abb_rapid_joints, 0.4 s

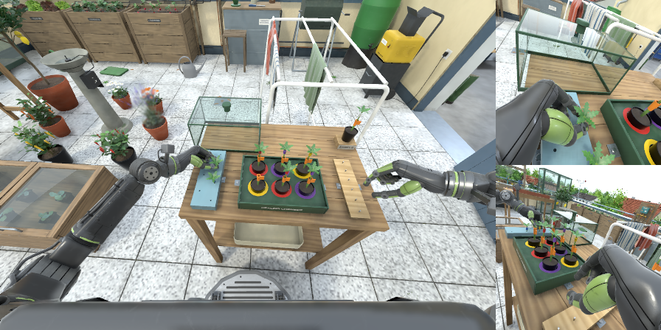R joints 68 99 -92 106 164 -47 -73, 353 -347 121, 2 57 -82, 75 53 39, 10, tips 15 29 124, 15 65 125, 6 43 74, -10 40 66, -21 39 59. L joints 18 40 -27 105 67 -41 42, 497 113 53, 0 -82 -57, -100 -1 0, 0, tips 15 -36 124, 16 -56 125, 6 -44 72, -10 -40 63, -22 -39 57. Torso joints 427. Base. Head 0 52. Camera 97 -1 549, 62 0 -78, 0 -100 0
T_ROB_R: MoveAbsJ [68.1,99.0,-92.3,105.6,164.0,-46.6,-72.5], vmax, fine, tool0;
T_ROB_R: g_MoveTo 9.8;
T_ROB_R: Set_thumb [15.0,29.3,124.5];
T_ROB_R: Set_index [15.1,64.8,125.3];
T_ROB_R: Set_middle [6.5,43.2,74.0];
T_ROB_R: Set_ring [-9.8,40.4,66.2];
T_ROB_R: Set_little [-21.4,39.3,59.2];
T_ROB_L: MoveAbsJ [17.7,39.9,-26.6,104.8,67.0,-41.2,41.7], vmax, fine, tool0;
T_ROB_L: g_MoveTo 0.0;
T_ROB_L: Set_thumb [15.1,-35.7,123.9];
T_ROB_L: Set_index [16.5,-55.6,125.3];
T_ROB_L: Set_middle [6.1,-43.7,71.6];
T_ROB_L: Set_ring [-10.2,-40.4,63.3];
T_ROB_L: Set_little [-21.6,-39.2,57.1];
Set_torso [426.8];
Set_base [0.0,0.0,0.0];
Set_head [-0.1,51.5];

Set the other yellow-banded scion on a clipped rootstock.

T_ROB_R: g_MoveTo 9.1;
T_ROB_R: Set_thumb [15.1,28.7,124.5];
T_ROB_R: Set_index [15.0,64.4,125.2];
T_ROB_R: Set_middle [6.4,43.3,74.2];
T_ROB_R: Set_ring [-9.8,40.4,66.3];
T_ROB_R: Set_little [-21.2,39.4,59.2];
T_ROB_L: MoveAbsJ [20.8,41.2,-25.1,109.3,65.4,-46.1,48.2], vmax, fine, tool0;
T_ROB_L: Set_thumb [15.3,-42.1,122.5];
T_ROB_L: Set_index [17.3,-49.2,123.7];
T_ROB_L: Set_middle [6.1,-43.7,68.6];
T_ROB_L: Set_ring [-10.3,-40.4,60.3];
T_ROB_L: Set_little [-20.6,-40.2,55.1];
Set_base [0.1,0.1,0.0];
Set_head [0.0,51.5];
